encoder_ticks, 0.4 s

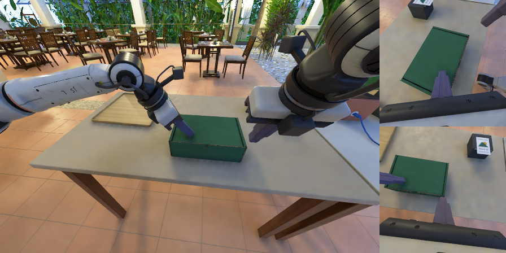R joints 120 40 -90 124 -85 90 83, 418 -126 160, 42 2 -91, 3 -100 0, 0. L joints 95 45 -82 113 -89 68 12, 477 58 99, 28 -45 -85, -85 -53 0, 0. Torso joints 201. Base. Head 8 40. Camera 154 12 400, 76 11 -64, 14 -99 0
3409,2506,1028,3463,1082,3071,2987,0,3123,2557,1120,3336,1040,2819,2182,0,201,0,0,2048,2139,2503

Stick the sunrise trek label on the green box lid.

3395,2527,1007,3450,1023,3072,2849,15,3153,2547,1148,3306,1087,2857,2155,0,201,0,0,2048,2139,2503
